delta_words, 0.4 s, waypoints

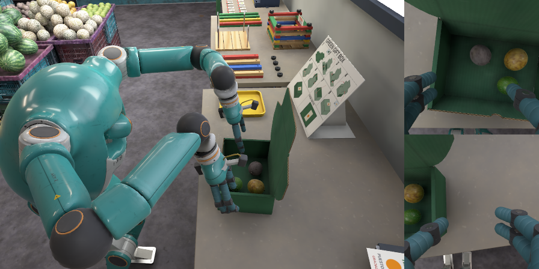R 53 610 499, 37 93 -4, -13 1 -99, 59, tips 0 -39 145, 12 38 147, -12 38 146. L 105 642 768, 26 96 -3, -5 -1 -100, 89, tips 0 54 145, 12 -52 147, -12 -53 147. Base. Camera 790, -2 63 78, 100 4 0

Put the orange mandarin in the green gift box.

R right 0 open 1t500500500i500500501m500500500 L right 41 up 6 away 158 ccw 9 tipleft 1 open 1t500501500i500500500m500500500 B500500500
